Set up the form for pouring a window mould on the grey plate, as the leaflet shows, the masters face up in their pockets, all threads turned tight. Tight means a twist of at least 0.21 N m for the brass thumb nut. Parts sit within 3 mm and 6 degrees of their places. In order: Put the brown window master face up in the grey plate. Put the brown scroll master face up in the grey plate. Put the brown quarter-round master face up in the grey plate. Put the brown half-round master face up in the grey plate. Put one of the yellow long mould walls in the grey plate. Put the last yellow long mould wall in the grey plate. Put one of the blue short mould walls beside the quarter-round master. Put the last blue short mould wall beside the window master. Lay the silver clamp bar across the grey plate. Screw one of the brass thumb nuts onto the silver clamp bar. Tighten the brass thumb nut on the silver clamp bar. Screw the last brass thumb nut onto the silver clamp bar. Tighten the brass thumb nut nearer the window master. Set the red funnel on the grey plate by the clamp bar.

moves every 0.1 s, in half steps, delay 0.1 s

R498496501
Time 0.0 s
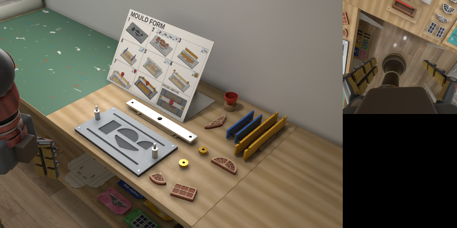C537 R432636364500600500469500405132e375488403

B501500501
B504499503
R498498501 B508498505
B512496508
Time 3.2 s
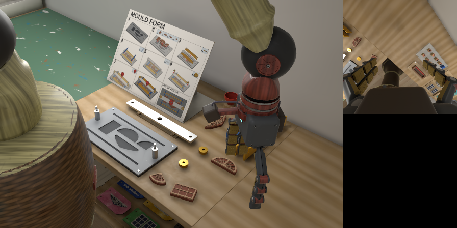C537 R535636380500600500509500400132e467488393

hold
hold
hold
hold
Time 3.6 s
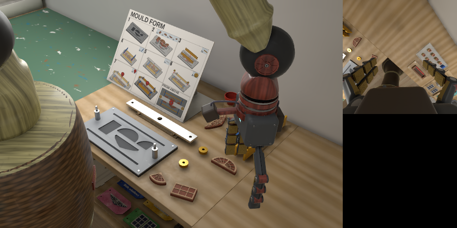C537 R534636380500600500509500400132e467488393

R498502501
R496514500e506520499
R496528500e504536500
R496538500e506546499
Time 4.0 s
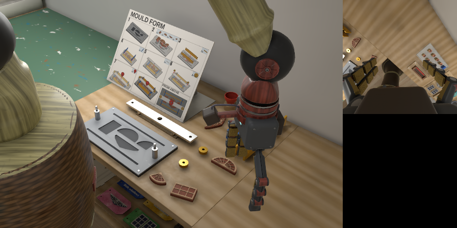C537 R534639380500600500509500400132e468489393

R498546501e513550499
R500544500e511548499
R498540501e508546498
R497534499e504542500
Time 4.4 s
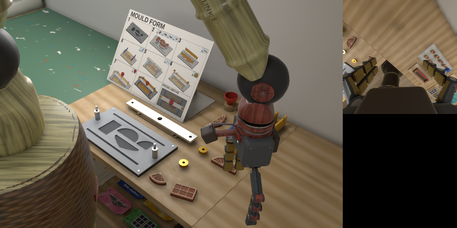C537 R535649380500600500509500400132e468499393

R496534500e506542499
R497532499e506542499
R498534501e506542499
R498536501e507544501
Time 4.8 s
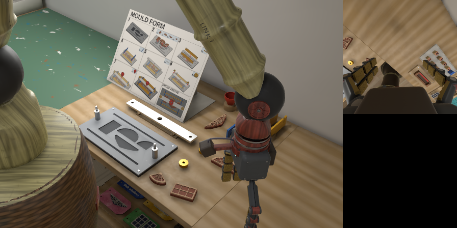C537 R534658380500600500509500400132e468507393

R498536501e506544499
R498538501e506544499
R497536499e506544499
R497534499e506542499
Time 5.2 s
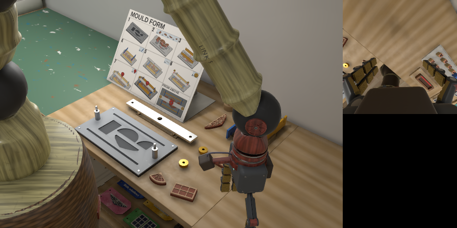C537 R534667380500600500509500400132e468516393

R498532501e504540500
R498528501e503538501
R498518501e498532501
hold
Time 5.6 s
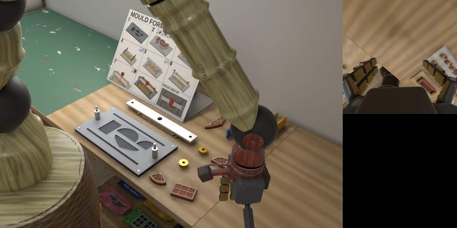C537 R534674380500600500509500400132e468524393

hold
hold
hold
hold
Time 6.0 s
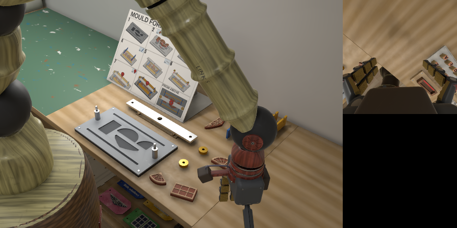C537 R534674380500600500509500400132e467526393

R491502513500504500500
R482508528500508500460
R470516554500512500460
R461522573500518500460
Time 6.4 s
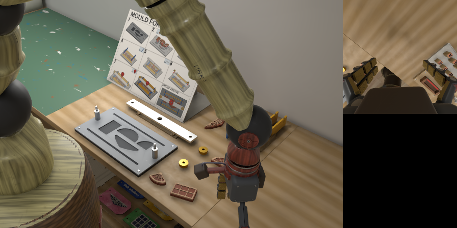C537 R532676384500600500505500400132e467525395

R453526585500522500500
R452528588502524499460
R450530589502524499460
R452528588502522499460
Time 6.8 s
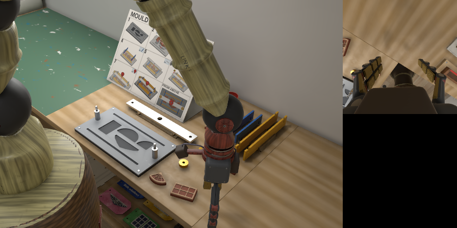C537 R523682403500600499488499401106e465525403

R450528589503522501460
R452530588503524501468
R455530580503522501500
R461528568502518499500
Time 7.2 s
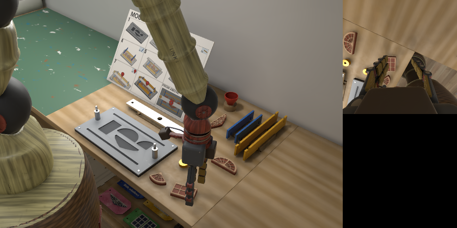C537 R513689422500600499471499404069e465527413

R471524548503512501500
R483518525503508501500
R495508509
hold
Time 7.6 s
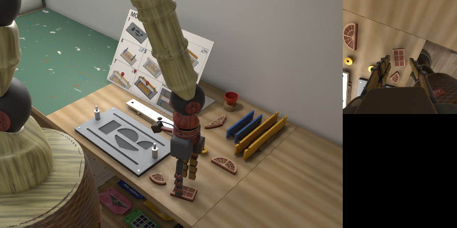C537 R508694432500600499462499407060e466530420

hold
R497496497
hold
R499500498
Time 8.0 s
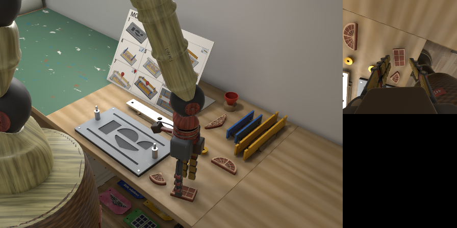C537 R508694432500600500463500407060e466530420

R500508500500498500500
R500516500
R500522500500498500500
R500520500
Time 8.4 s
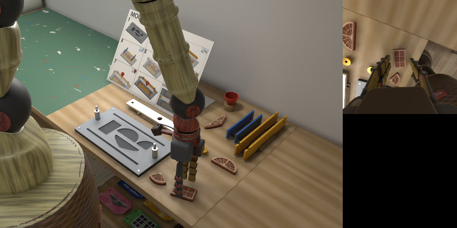C537 R508697432500600500463500407060e468532421

R499514498
R497508499502500499478
hold
R499500498
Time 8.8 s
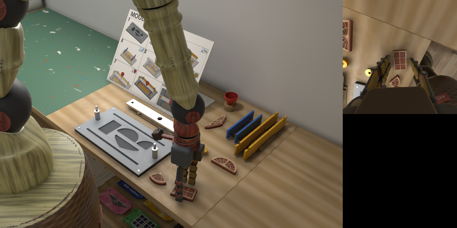C537 R508701432500600500464500407060e471535422

hold
hold
hold
hold
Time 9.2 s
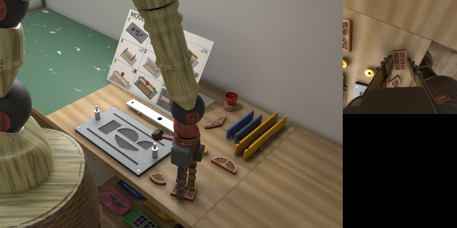C537 R508701432500600500464500407043e471535422

hold
R497496499500500500494
hold
hold
hold
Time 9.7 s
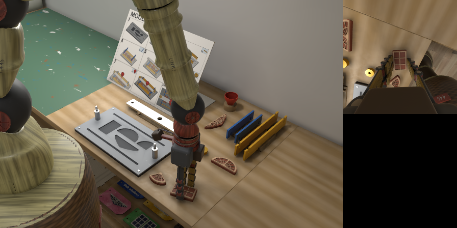C537 R508701432500600500464500407043e471535422

hold
R498496496
R498494495
hold
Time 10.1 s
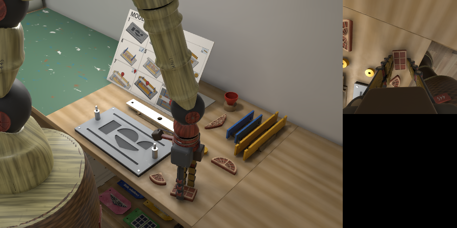C537 R508701432500600500464500407043e471535422

hold
hold
R495488502
R491476509
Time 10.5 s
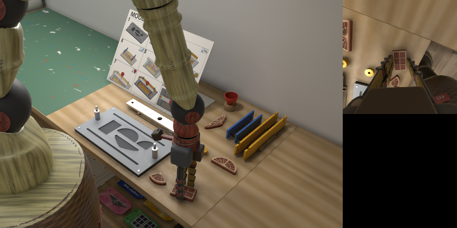C537 R508700432500600500464500407043e471534421

R478456523
R463440539
R449430552
R442426562
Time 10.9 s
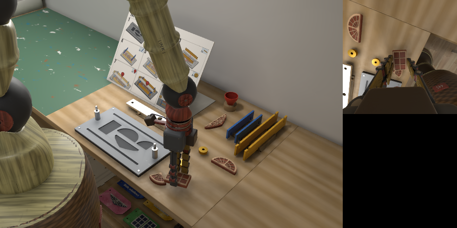C537 R502691439501600500464500407043e462528423

R439436569501496502500
R433452575501492502500
R429472581501490502500
R424486583502484504500
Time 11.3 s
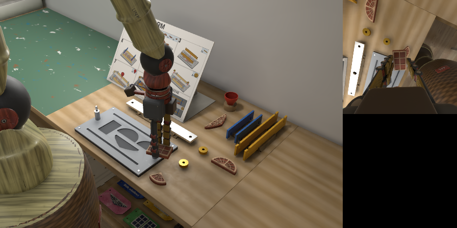C537 R489679455501600499467500405043e446519427

R423496586502470504500
R421498587503456503500
R421500587503442503500
R423504586503432503500
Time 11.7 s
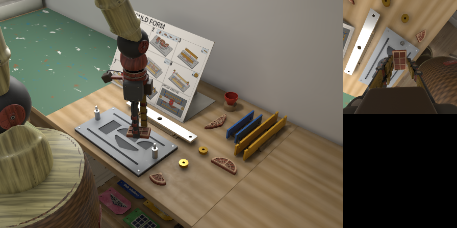C537 R472678474501600499493499400043e438518435

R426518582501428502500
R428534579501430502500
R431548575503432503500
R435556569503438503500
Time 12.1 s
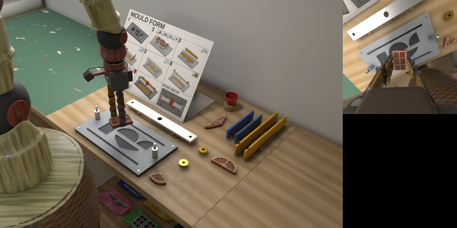C537 R457683492501600499544498410043e433522447

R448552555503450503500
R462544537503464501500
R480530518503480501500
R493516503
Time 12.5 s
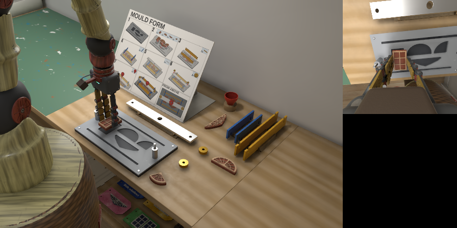C537 R447695503501600499571499429043e431530461

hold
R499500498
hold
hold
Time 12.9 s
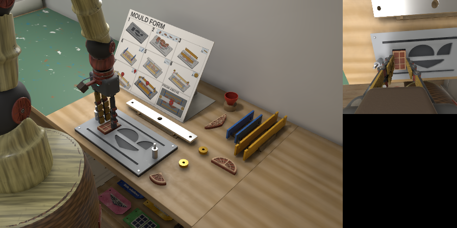C537 R447696503500600500572500430037e431532462

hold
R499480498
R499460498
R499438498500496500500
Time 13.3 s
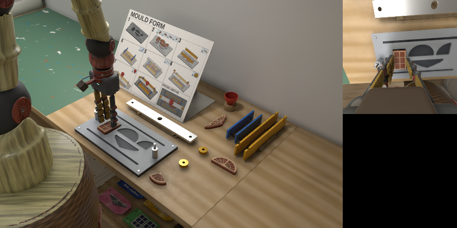C537 R447694504500600500572500430037e431531462

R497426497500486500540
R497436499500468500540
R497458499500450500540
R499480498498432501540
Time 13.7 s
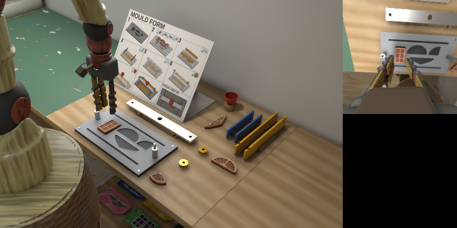C537 R446680503500600501583500444037e427523452

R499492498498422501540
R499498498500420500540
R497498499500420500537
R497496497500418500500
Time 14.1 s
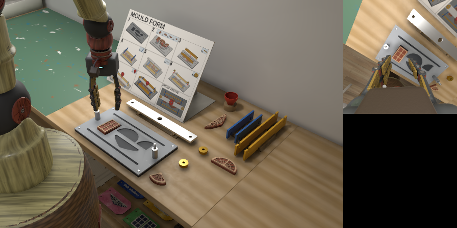C537 R446679503500600500600500498060e427522451

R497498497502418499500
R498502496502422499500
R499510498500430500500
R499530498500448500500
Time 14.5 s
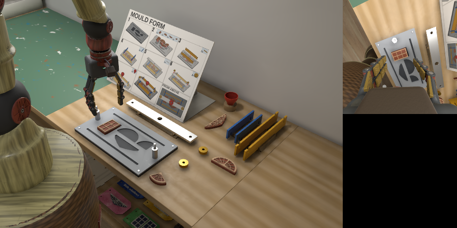C537 R446680503500600500583500555084e427522451

R497548499500466500500
R497548497500484500500
R498534496
R498516496
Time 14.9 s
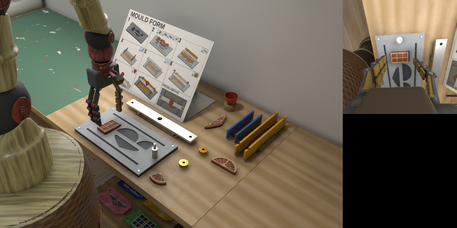C537 R446690503500600499569501572084e429527458

hold
hold
hold
R500504500499500503500
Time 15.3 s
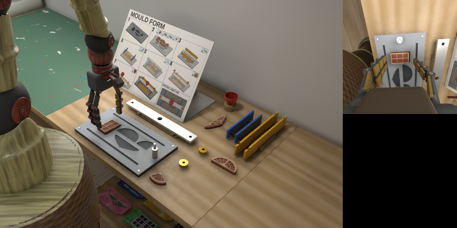C537 R446691503500600500570500572084e430529459

R500512500498500505500
R501520497496500506500
R500524496496500506500
R498522496
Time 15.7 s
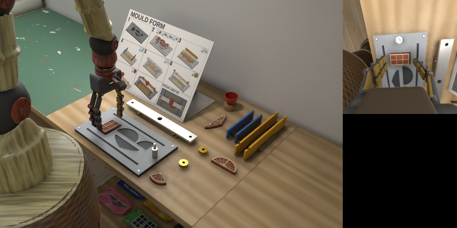C537 R446695503496600498569504572084e432531462

R497514497500500500478
R497506497
hold
R499498498
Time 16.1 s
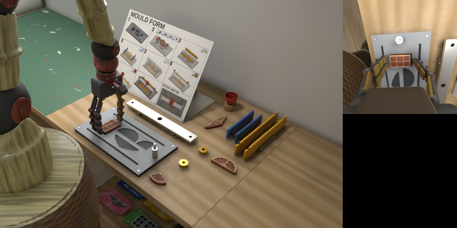C537 R446698503495600497569505572084e433534465

hold
hold
hold
hold
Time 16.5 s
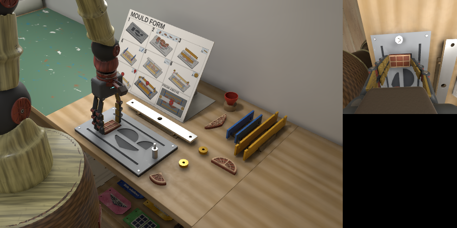C537 R446699503495600497569505572068e433534465

hold
R499490498500500500494
R499482498
R499480498501500497500
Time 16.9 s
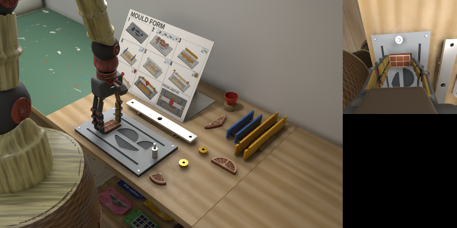C537 R446698503495600497569505572067e433534465

R499484498503500497500
R500490500503498497500
R501496502503496497500
R501502502503496497500
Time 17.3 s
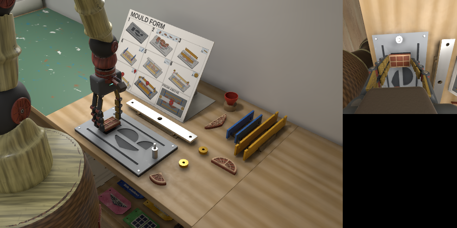C537 R447695503498600499569503573067e432532462

R500506500503498497500
hold
hold
hold
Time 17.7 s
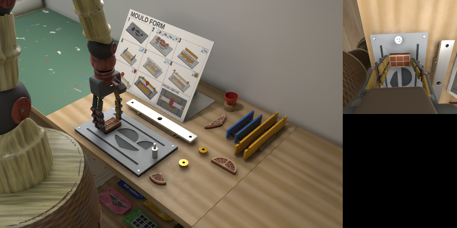C537 R447697504499600500568500573067e432532463

hold
R499500498
R499504498
R499506498
R499506498
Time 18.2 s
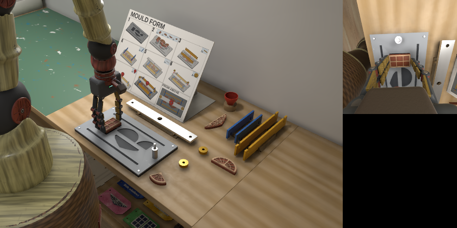C537 R447697504499600500568500573067e432533463

R498506496
R499508498
hold
hold
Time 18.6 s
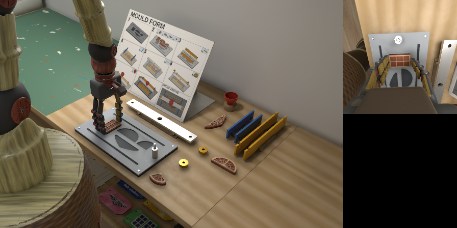C537 R447699504499600500568500574067e432534465

R499502498499500498510
R499502498499500498506
hold
hold
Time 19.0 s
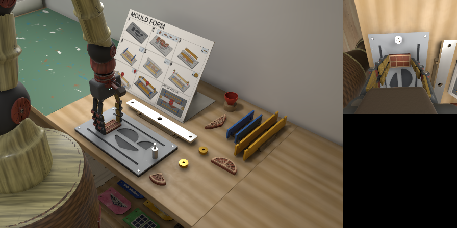C537 R447699504500600501568499573067e432534465

hold
R497494497
hold
hold
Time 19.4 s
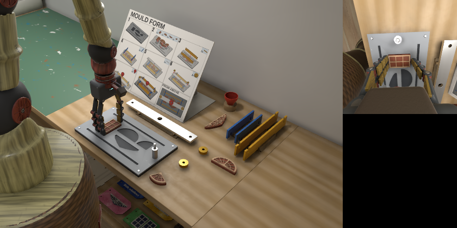C537 R447700504500600500568500573073e432534465

hold
hold
R499486498
R503472497500502500500
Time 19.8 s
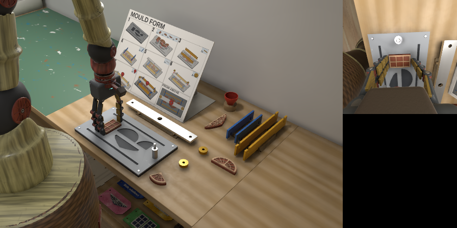C537 R447699504500600500568500573073e432534465

R517462488500508500500
R537460474500516500478
R564470462500530500500
R586484452500540500500
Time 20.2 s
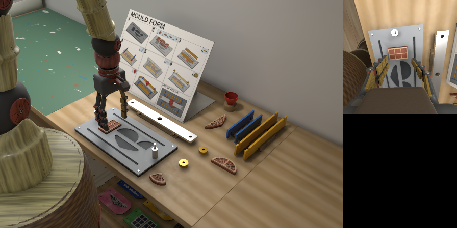C537 R453692500500600500574500567073e433530459

R598494449500544500500
R601496452499548498500
R606498463499550498500
R609498474498552496500
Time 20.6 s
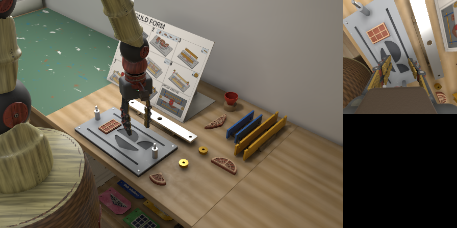C537 R475691490499600501593501538051e444529452

R612498486497554497500
R611498498497554499500
R611498513499556498500
R609498527498556496500
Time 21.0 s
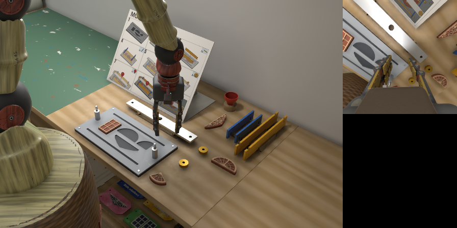C537 R499691488499600500600501498051e457533450

R606496539498554496500
R601498548499552498500
R595498558501550497500
R588498567501546497500
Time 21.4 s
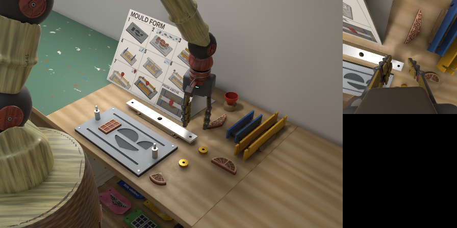C537 R523691497499600500591501458051e469541453

R579498567501542497500
R568504561501536497500
R546506543501526497500
R523506522502514499500
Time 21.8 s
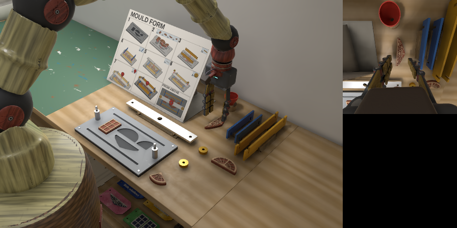C537 R540692511500600499574500433051e478552460

R508500507502506499500
hold
hold
hold
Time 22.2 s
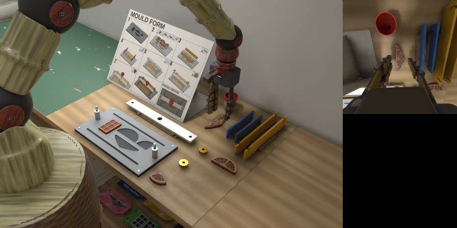C537 R542693513500600500571500430051e480555462

R497508497500502500500
R498516495500504500500
R497524493500506500500
R498524495501506497500
